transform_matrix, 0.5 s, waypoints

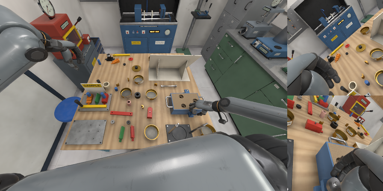R 316 -421 957, 0 1 -100, 77 63 1, 36, tips 16 21 124, 26 73 124, 6 73 125, -13 40 66. L 546 216 1286, 1 0 -100, -97 26 -1, 26, tips 16 -25 124, 25 -68 124, 6 -68 125, -13 -40 67. Base. Head -11 57. Camera 119 -14 1583, 54 -11 -84, -20 -98 0
right matrix: -0.633 0.775 0.003 0.316 0.774 0.632 0.013 -0.421 0.008 0.011 -1.000 0.957; gripper: 0.036; thumb: 0.016 0.021 0.124; index: 0.026 0.073 0.124; middle: 0.006 0.073 0.125; ring: -0.013 0.040 0.066
left matrix: -0.255 -0.967 0.008 0.546 -0.967 0.255 -0.002 0.216 0.000 -0.008 -1.000 1.286; gripper: 0.026; thumb: 0.016 -0.025 0.124; index: 0.025 -0.068 0.124; middle: 0.006 -0.068 0.125; ring: -0.013 -0.040 0.067
base: 0.000 0.000 0.000
head: -0.197 0.990

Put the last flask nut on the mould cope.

right matrix: -0.625 0.780 0.003 0.318 0.780 0.625 0.004 -0.408 0.002 0.005 -1.000 0.987; gripper: 0.044; thumb: 0.016 0.016 0.124; index: 0.026 0.078 0.124; middle: 0.006 0.078 0.125
left thumb: 0.017 -0.025 0.124
head: -0.195 0.989
